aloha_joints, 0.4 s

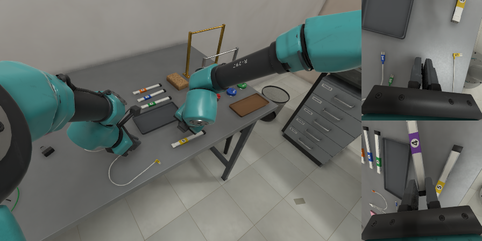R joints -15 50 90 113 -29 123, 695 -33 80, 52 -4 -86, -71 -57 -41, 17. L joints -2 47 93 23 28 87, 685 158 51, 23 -51 -83, -95 -31 -7, 7. Camera 287 159 575, 63 -27 -73, -34 -94 5
[-0.036, 0.823, 1.618, 0.407, 0.490, 1.516, 0.07, -0.262, 0.879, 1.566, 1.971, -0.512, 2.140, 0.18]

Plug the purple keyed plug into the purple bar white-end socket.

[0.034, 0.802, 1.600, 0.740, 0.545, 0.970, 0.00, -0.243, 0.817, 1.693, 1.870, -0.199, 2.189, 0.00]
